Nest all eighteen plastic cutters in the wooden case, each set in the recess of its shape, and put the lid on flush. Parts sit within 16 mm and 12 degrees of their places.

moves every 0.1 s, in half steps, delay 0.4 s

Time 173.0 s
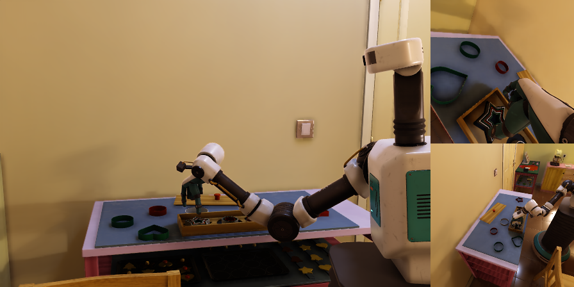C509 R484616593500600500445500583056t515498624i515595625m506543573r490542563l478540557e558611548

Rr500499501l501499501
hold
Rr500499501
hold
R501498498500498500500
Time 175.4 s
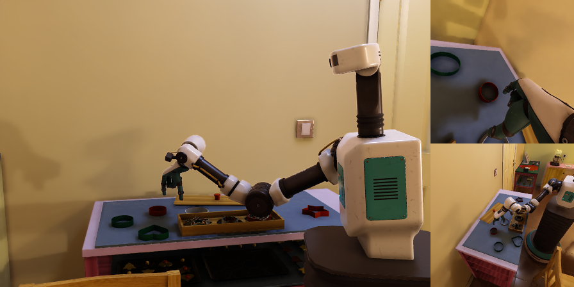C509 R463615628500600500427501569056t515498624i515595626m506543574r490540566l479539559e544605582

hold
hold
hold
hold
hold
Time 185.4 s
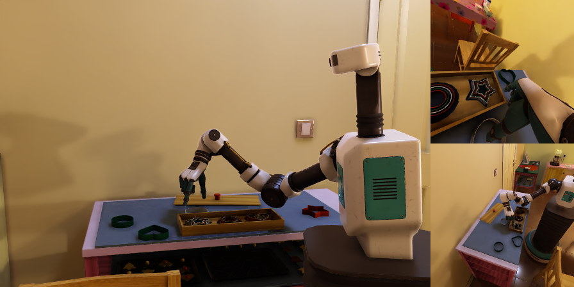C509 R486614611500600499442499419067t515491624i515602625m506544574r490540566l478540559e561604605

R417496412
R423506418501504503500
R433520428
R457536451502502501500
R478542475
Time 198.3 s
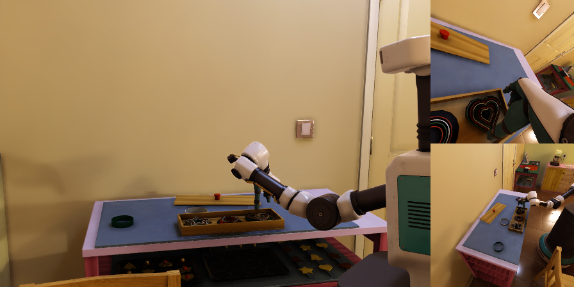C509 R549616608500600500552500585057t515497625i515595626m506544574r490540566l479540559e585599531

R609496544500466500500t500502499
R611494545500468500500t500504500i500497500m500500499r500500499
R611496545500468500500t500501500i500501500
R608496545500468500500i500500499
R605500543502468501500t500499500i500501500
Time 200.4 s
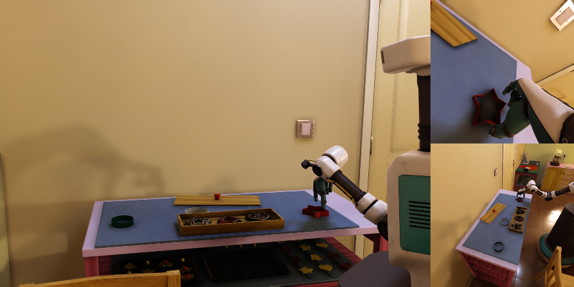C509 R607624633500600500494500600051t515502624i515591625m506544575r490540566l479539559e647617552

R501508498
hold
hold
hold
hold
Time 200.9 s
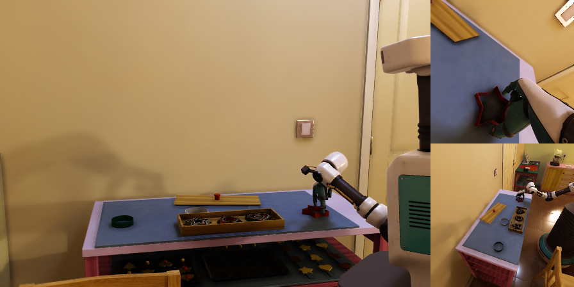C509 R606629633500600500494500600051t515502624i515591625m506544575r490540566l479539559e649619550

Rt500506500i500494500
Rt500512500i500488500
Rt500502500i500499500
Rt500506500i500495500m500500498r500500499l500500499
R499492497t500505500i500495500m500500497r500500497l500500497
R499476497t500506500m500500497
R499454497t500506500i500495500m500500497r500500497l501500497
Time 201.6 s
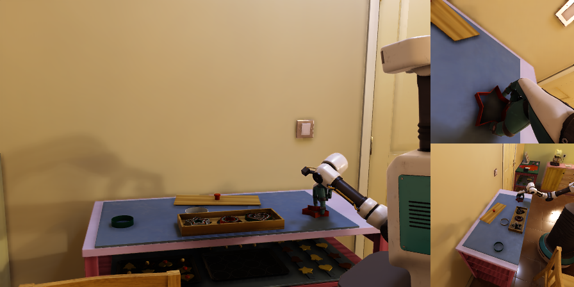C509 R607630634500600500494500600040t515509624i515584625m506544575r490540566l479539559e649619550

R496438495500498500500i501495500m500500497r500500497
R487436490498494499500m500500497l500501498
R462444482500482500500i501494500m500500497r500501498
R439458473500472500500
R431476471500468500500
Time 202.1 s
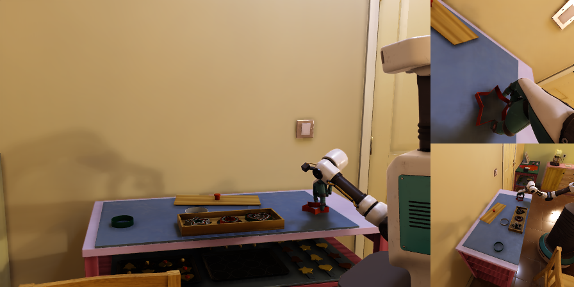C509 R606625634500600500494500600038t515510625i515583626m506544571r490540562l479539556e648618551

R441488474500474500500t501506500m500500499r499501499l500500499
R465496484500484500500
R486496492
hold
hold
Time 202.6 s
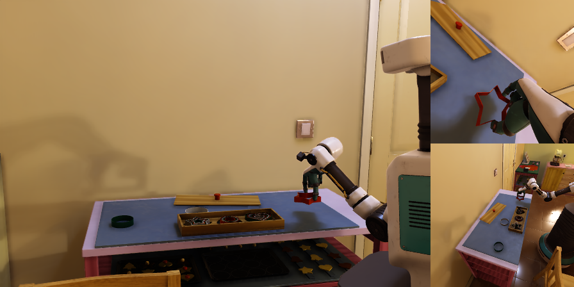C509 R597615630500600500478500598038t515510625i515583626m506544567r490541560l479540554e638615553

R502496497
B500500504
B501498513
B503494526
B506490539
B508488551
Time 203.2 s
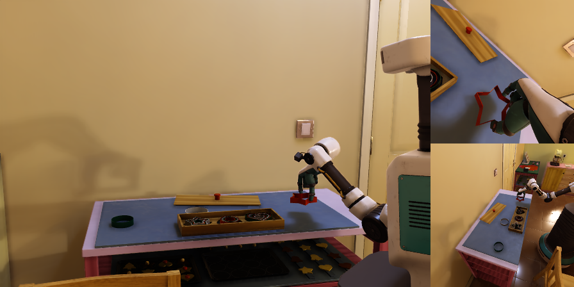C509 R592615628500600500471500596038t515510625i515583626m506544566r490541559l478540553e635615552

B509486560
R498496496 B510485569
B511483575
B511483578
B511482579
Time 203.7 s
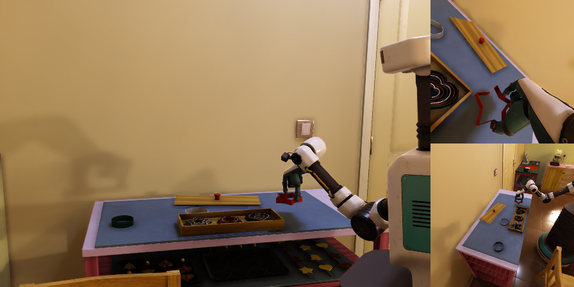C509 R578615627500600500463500593038t515510625i515583626m506544566r490541559l478540553e625615557

B511483576
B510484570
B509486562
B508488553
B506491541
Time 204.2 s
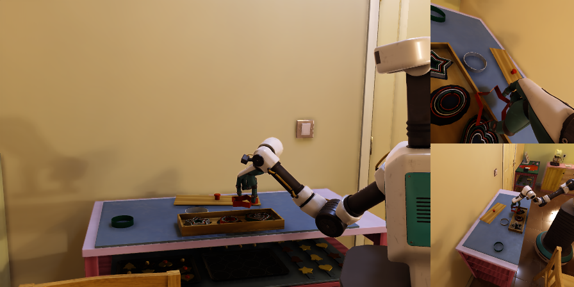C509 R534615620500600500440500580038t515510625i515583626m506544566r490541559l478540553e598615564

B504494529
B502497515
hold
hold
hold
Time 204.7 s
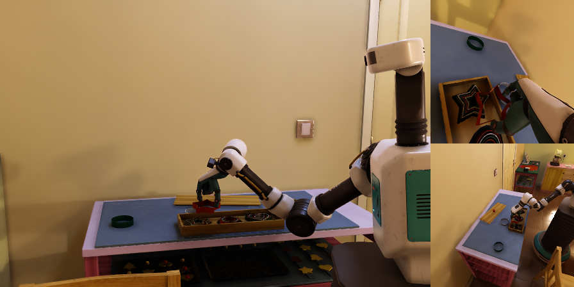C509 R497615603500600500422500563038t515510625i515583626m506544566r490541559l478540553e575615564

hold
hold
hold
hold
R496504484500482500500
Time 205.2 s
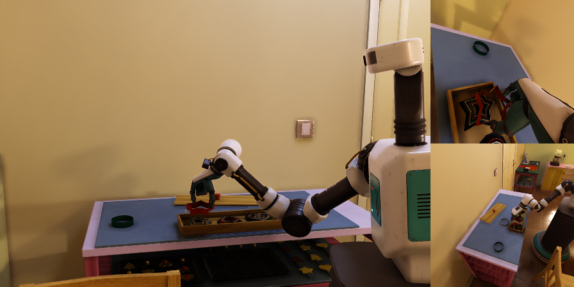C509 R494615600500600500421500561038t515510625i515583626m506544566r490541559l478540553e572615564

R488516472500466500500
R489530475500464500500
R495536485502476501500
R501526494500488500500
hold
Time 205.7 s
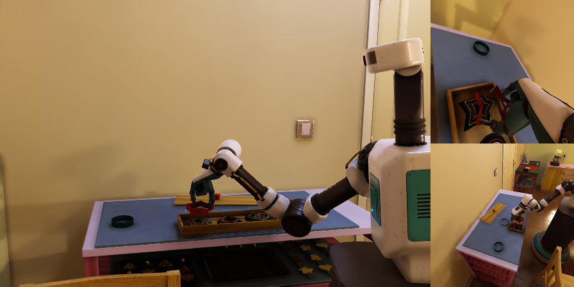C509 R493615600500600500419500559038t515510625i515583626m506544566r490541559l478540553e573615564

R501496498
hold
hold
hold
hold
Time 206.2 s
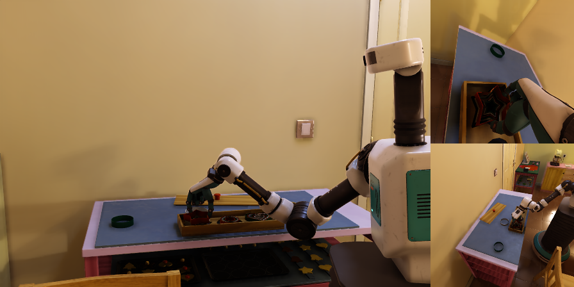C509 R491622596500600500409500542038t515510625i515583626m506544566r490541559l478540553e576618565

hold
R502496501
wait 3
Rt502506500i500495500
R502496497499500502500
R500498496
R502504497499498502500
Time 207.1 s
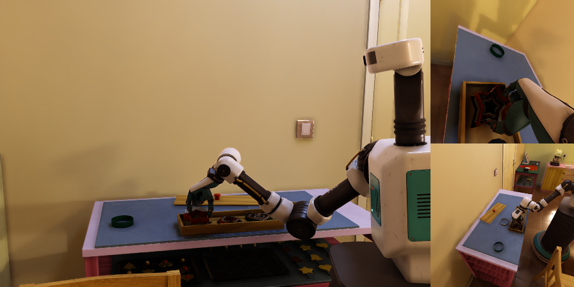C509 R491622597500600500409500542038t515510625i515583626m506544566r490541559l478540553e576617565

R502508497t499505500
R502508497
R501508498
R501508498
R502510497
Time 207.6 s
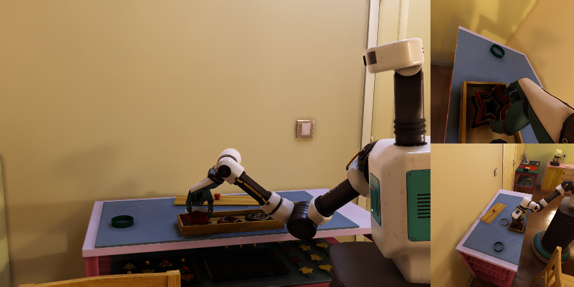C509 R491623597500600499409500542038t517511625i515583626m506544566r490541559l478540553e577618565

R502508497
R502510497
R501508498
R501508498
R501504498
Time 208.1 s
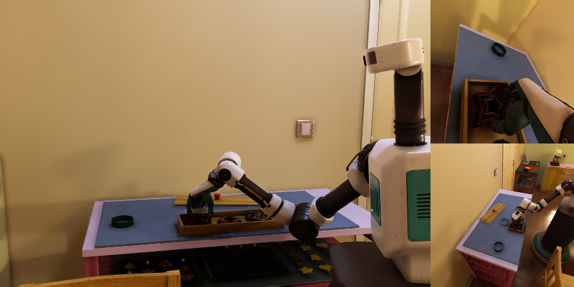C509 R491626597499600499409500542038t516510625i515583626m506544566r490541559l478540553e578619565

hold
hold
hold
hold
Rt500503500i500497500
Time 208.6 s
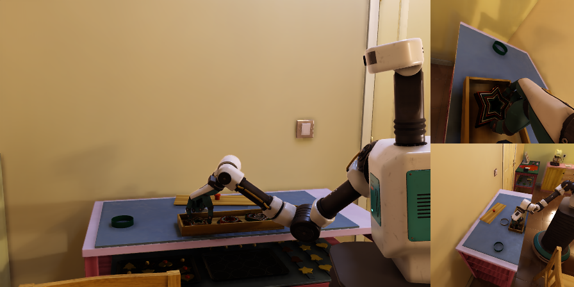C509 R491628596499600499409500542038t516510625i515583626m506544566r490541559l478540553e579620564

R501494498t500501500i500500501
R501492498t500498500i500502500
R501488498t500495500i500504500
R504470498t500489500i500510499m500500502r500500502l500500502
R503450499t500485500i500515500m500500505r500498503l500499504
R498438508m500500506r501498503
R491438520503498499500r500499503l501499503
R480450549m500500503r500500502l501500502
R472466572501496498500r500500502
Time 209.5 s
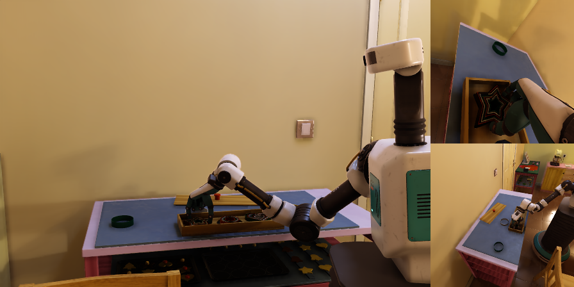C509 R491627597500600499409500542047t516505625i515589626m506544567r490541559l478540554e579619565

R472482574500496500500r500500502l500500501
R477490558502496501500l500500501
R489496531
R497496510502498501500r500501501
hold
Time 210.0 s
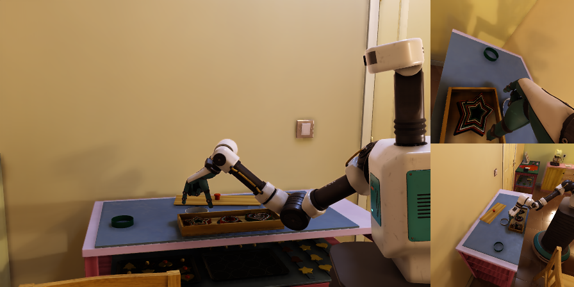C509 R488615605500600500409500540064t516493625i515601625m506544574r490540564l479539558e571610569

hold
hold
B501497504
B505487516
B511473533
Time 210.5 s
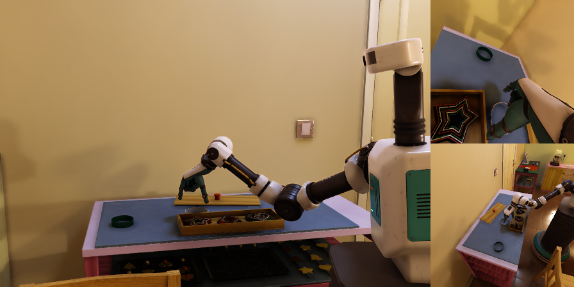C509 R484614613500600500408500538064t516493625i515601625m506544574r490540566l478539559e568604571

B518460549
B523450561
B525446567
B525445569
B523450564
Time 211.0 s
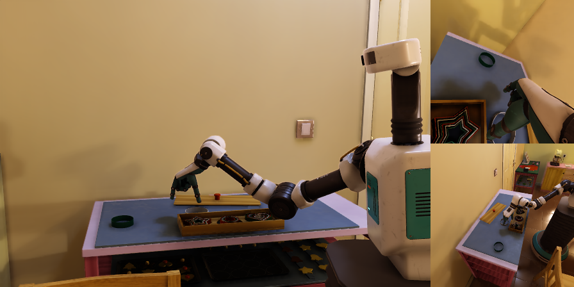C509 R474613611500600501405499532064t516493625i515601625m506544574r490540566l478539559e562604573

B520457554
B514468541
B508481524
hold
hold
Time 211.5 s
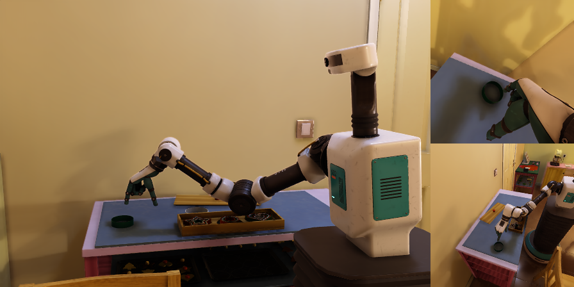C509 R438615604500600500401500511064t516493625i515601625m506544574r490540566l478539559e530604585

hold
hold
hold
hold
hold
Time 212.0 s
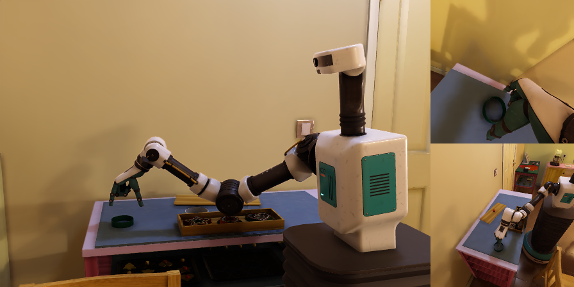C509 R426614597500600501400500503064t516493625i515601625m506544574r490540566l478539559e519605587

hold
hold
hold
hold
R492500509500494500500
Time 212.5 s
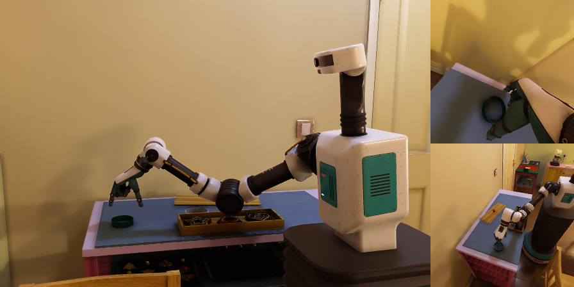C509 R426614598500600500400500503064t516493625i515601625m506544574r490540566l478539559e519604587

R483504518500488500500
R479518524500484500500
R482532519500484500500
R490540513500488500500
R496534502
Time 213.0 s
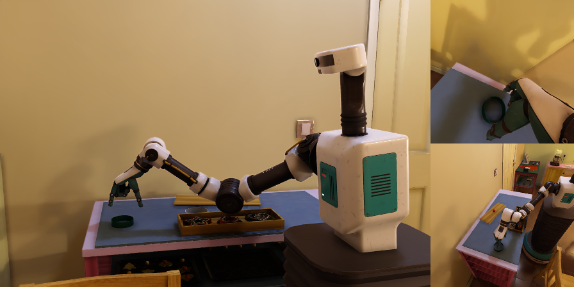C509 R425615598500600500400500502064t516493625i515601625m506544574r490540566l478539559e519604587

R503520499
hold
hold
hold
hold
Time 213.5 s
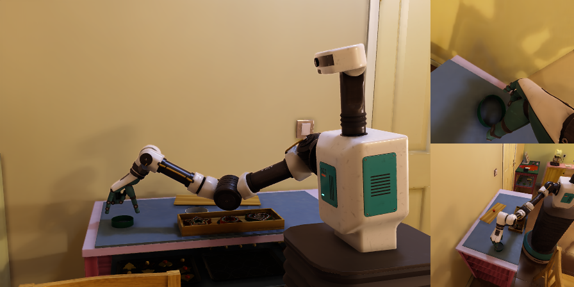C509 R421623602500600500400500491064t516493625i515601625m506544574r490540566l478539559e517601588

R501502498
R501510498
R502518497
R502522497499502502500
R501520498
R503516499
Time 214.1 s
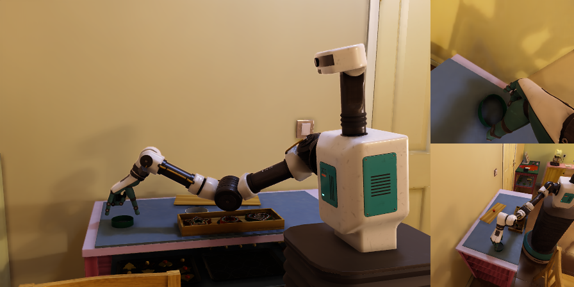C509 R421624603500600500400500491064t516493625i515601625m506544574r490540566l478539559e518602588

R503508499
hold
hold
hold
Rt499510499i500487500
